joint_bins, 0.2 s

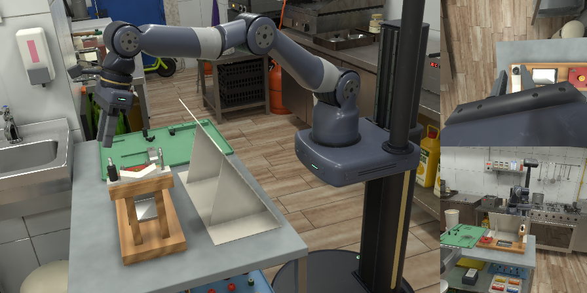R joints -15 60 17 0 81 0, 755 188 1188, 37 9 -93, 25 -97 0, 31. Torso joints 585. Base. Camera 720 1083 1556, -22 -87 -43, -95 29 -8

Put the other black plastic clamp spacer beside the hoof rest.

129 128 128 129 128 127 72 128 131 118 128
